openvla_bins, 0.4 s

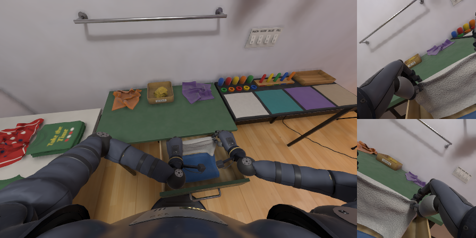R 200 104 663, -22 10 97, -13 -99 8, 0, tips 18 36 124, 21 52 126, 7 51 127, -13 47 122, -27 49 109. L 4 128 644, 6 7 100, 12 99 -7, 1, tips 18 -34 123, 22 -52 126, 2 -48 126, -12 -47 122, -28 -49 109. Base. Head 0 52. Camera 1457, 0 -62 -79

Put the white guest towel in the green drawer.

128 135 137 132 128 128 0 128 128 128 128 128 128 128 128 128 128 128 128 128 128 128 128 135 137 133 126 129 0 128 128 128 128 128 128 128 128 128 128 128 128 128 128 128 128 128 128 128 128
